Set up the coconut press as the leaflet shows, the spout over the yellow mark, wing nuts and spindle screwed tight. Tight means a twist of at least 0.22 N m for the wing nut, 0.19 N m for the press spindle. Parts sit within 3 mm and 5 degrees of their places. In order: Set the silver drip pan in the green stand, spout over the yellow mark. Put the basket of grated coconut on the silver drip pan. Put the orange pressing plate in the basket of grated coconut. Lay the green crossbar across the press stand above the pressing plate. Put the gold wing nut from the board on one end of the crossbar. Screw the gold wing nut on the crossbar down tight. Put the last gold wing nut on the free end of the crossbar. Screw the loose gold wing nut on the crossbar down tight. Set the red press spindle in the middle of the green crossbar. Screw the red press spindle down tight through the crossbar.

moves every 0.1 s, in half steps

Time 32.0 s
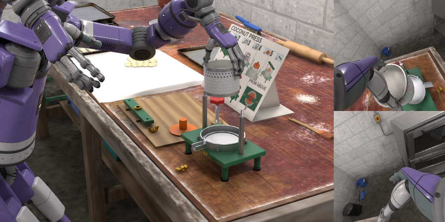C524 R461590519573562529509534406096t515488623i521606624m504606625r487607622e358589528 L539645656496600504425495565096t516513622i521392621m504393626r487398622e476637708

L502544454
L503554467
L501560480
L500564487
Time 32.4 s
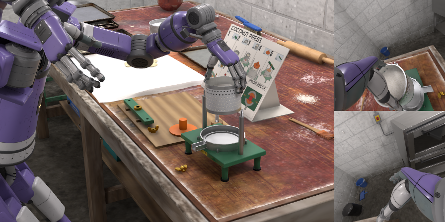C524 R461590519573562529509534406096t515488623i521606624m504606625r487607622e358589528 L539656650496600504424495565096t516513622i521392621m504393626r487398622e475643705

L498564494
L499566498
L500558500t496466502i498530505m502524501r502505501
L498548501
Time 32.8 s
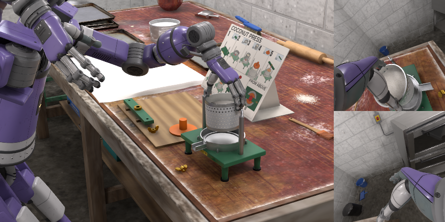C524 R461590520573561529509534406096t515488623i521606624m504606625r487607622e358589528 L539670649496600503425495565096t516513622i521392622m504393626r487398622e471650705

L498532501
L500520500
hold
hold
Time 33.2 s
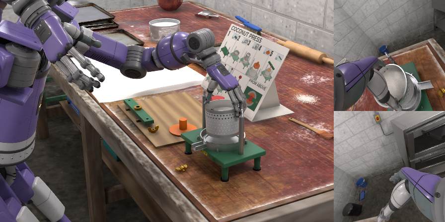C524 R461590520573561529509534406096t515488623i521606624m504606625r487607622e358589528 L539674649496600503424495565096t515513622i521392622m504393626r487398622e469653706

L498496501
hold
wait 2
L499498498501500502500
L501500497503498503500
